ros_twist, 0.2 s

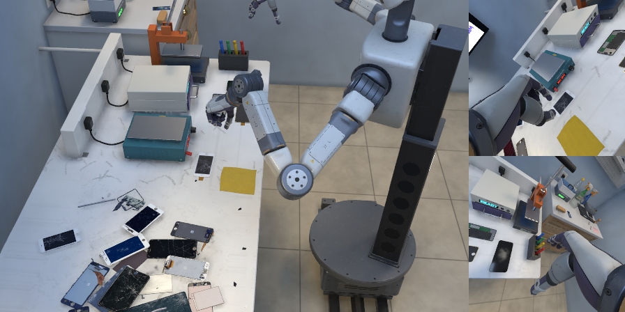R 589 -209 289, 0 0 -100, 100 0 0, 96, tips 15 -12 123, 21 106 124, 4 106 125, -13 107 122, -28 104 102. L 489 355 196, 0 0 -100, -100 0 0, 5, tips 15 -27 125, 21 -62 126, 5 -33 76, -8 -27 76, -18 -32 93. Base. Camera -176 1562 1301, 34 -66 -67, -89 -45 -1

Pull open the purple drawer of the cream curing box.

right_twist: {linear: {x: 0.000, y: 0.000, z: 0.000}, angular: {x: 0.00, y: 0.00, z: 0.00}}
right_gripper: {position: 0.096}
right_thumb: {thumb_x: 0.000, thumb_y: 0.000, thumb_z: 0.000}
right_index: {index_x: 0.000, index_y: 0.000, index_z: 0.000}
right_middle: {middle_x: 0.000, middle_y: 0.000, middle_z: 0.000}
right_ring: {ring_x: 0.000, ring_y: 0.000, ring_z: 0.000}
right_little: {little_x: 0.000, little_y: 0.000, little_z: 0.000}
left_twist: {linear: {x: 0.000, y: 0.000, z: 0.000}, angular: {x: 0.00, y: 0.00, z: 0.00}}
left_gripper: {position: 0.006}
left_thumb: {thumb_x: 0.000, thumb_y: 0.000, thumb_z: 0.000}
left_index: {index_x: 0.000, index_y: 0.000, index_z: 0.000}
left_middle: {middle_x: 0.000, middle_y: -0.009, middle_z: -0.008}
left_ring: {ring_x: -0.005, ring_y: -0.005, ring_z: -0.014}
left_little: {little_x: -0.001, little_y: 0.007, little_z: -0.016}
cmd_vel: {linear: {x: -0.081, y: 0.200}, angular: {z: -0.60}}
